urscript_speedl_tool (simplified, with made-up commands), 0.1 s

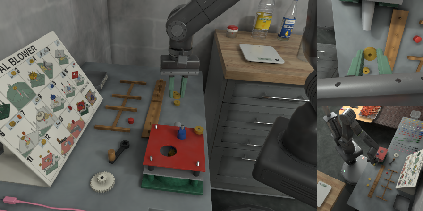R 70 384 648, 0 100 -1, -100 0 -6, 24. Base. Camera 514, 2 55 83, 100 -3 0

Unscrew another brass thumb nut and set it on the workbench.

speedl(in_tool([-0.214, -0.084, 0.004, 0.07, 0.01, 1.34]), a=5)
rq_move(255)
set_base([0.000, 0.000, 0.00])
